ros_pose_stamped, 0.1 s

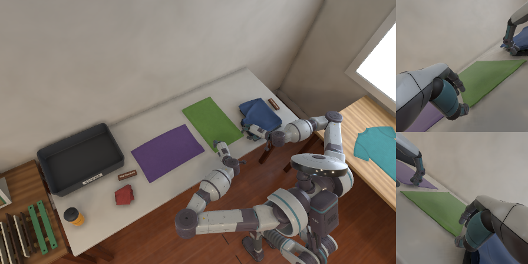R 653 -99 50, 44 11 -89, 86 22 45, 36, tips 22 29 153, 30 85 154, 5 85 155. L 656 155 55, 45 -9 -89, -87 19 -46, 35, tips 22 -30 153, 30 -86 155, 6 -85 154. Base. Camera 115 837 1546, 41 -36 -84, -56 -83 8
right_pose: {position: {x: 0.6532, y: -0.0987, z: 0.0505}, orientation: {x: 0.595, y: 0.770, z: 0.184, w: 0.142}}
right_gripper: {position: 0.0356}
right_thumb: {thumb_x: 0.0216, thumb_y: 0.0292, thumb_z: 0.1535}
right_index: {index_x: 0.0299, index_y: 0.0849, index_z: 0.1544}
right_middle: {middle_x: 0.0054, middle_y: 0.0854, middle_z: 0.1548}
left_pose: {position: {x: 0.6563, y: 0.1548, z: 0.0551}, orientation: {x: -0.611, y: 0.755, z: -0.182, w: 0.152}}
left_gripper: {position: 0.0345}
left_thumb: {thumb_x: 0.0216, thumb_y: -0.0304, thumb_z: 0.1527}
left_index: {index_x: 0.0300, index_y: -0.0856, index_z: 0.1550}
left_middle: {middle_x: 0.0057, middle_y: -0.0852, middle_z: 0.1545}
base: {forward: 0.0000, left: 0.0000, turn_left: 0.000}

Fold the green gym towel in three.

right_pose: {position: {x: 0.6531, y: -0.0988, z: 0.0725}, orientation: {x: 0.600, y: 0.777, z: 0.151, w: 0.118}}
right_gripper: {position: 0.0339}
right_thumb: {thumb_x: 0.0215, thumb_y: 0.0310, thumb_z: 0.1535}
right_middle: {middle_x: 0.0055, middle_y: 0.0862, middle_z: 0.1545}
left_pose: {position: {x: 0.6559, y: 0.1558, z: 0.0767}, orientation: {x: -0.616, y: 0.763, z: -0.149, w: 0.127}}
left_thumb: {thumb_x: 0.0217, thumb_y: -0.0305, thumb_z: 0.1528}
left_index: {index_x: 0.0299, index_y: -0.0860, index_z: 0.1549}
base: {forward: 0.0000, left: 0.0002, turn_left: 0.000}
